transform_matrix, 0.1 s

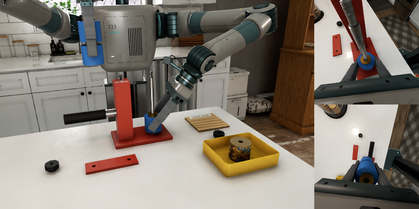R 604 -134 298, 0 0 -100, -100 -9 0, 56. L 560 30 44, -5 -61 -79, -100 8 0, 54. Base. Camera 1287 -101 388, -92 19 -35, 21 98 -2
right matrix: 0.095 -0.995 0.001 0.604 -0.995 -0.095 -0.003 -0.134 0.003 0.000 -1.000 0.298; gripper: 0.056
left matrix: -0.061 -0.997 -0.050 0.560 -0.785 0.078 -0.615 0.030 0.617 0.002 -0.787 0.044; gripper: 0.054
base: 0.000 0.000 0.000

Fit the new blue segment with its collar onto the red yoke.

right matrix: 0.095 -0.995 0.001 0.602 -0.995 -0.095 -0.003 -0.128 0.004 0.000 -1.000 0.299; gripper: 0.045
left matrix: -0.060 -0.997 -0.051 0.559 -0.785 0.078 -0.615 0.030 0.617 0.003 -0.787 0.044; gripper: 0.044
